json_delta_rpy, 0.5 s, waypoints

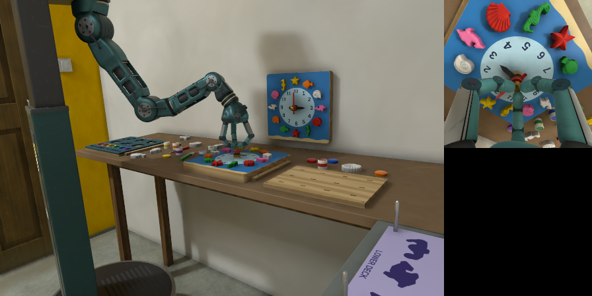R 418 -362 68, 0 0 -100, -50 86 0, 10, tips 0 -15 136, 11 6 137, -12 7 136. Base. Camera -240 -1264 325, 54 81 -22, 82 -56 -6

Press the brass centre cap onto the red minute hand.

{"arm": {"position": {"x": -0.3, "y": 0.2, "z": -7.3}, "rotation": {"roll": 0.2, "pitch": 0.0, "yaw": 0.2}, "grip": 0.00, "thumb": {"thumb_x": 0.0, "thumb_y": 16.0, "thumb_z": -13.0}, "index": {"index_x": -20.0, "index_y": -14.0, "index_z": -20.0}, "middle": {"middle_x": 19.5, "middle_y": -13.0, "middle_z": -19.0}}, "base": {"forward": 0.4, "left": 0.0, "turn_left": 0.0}}
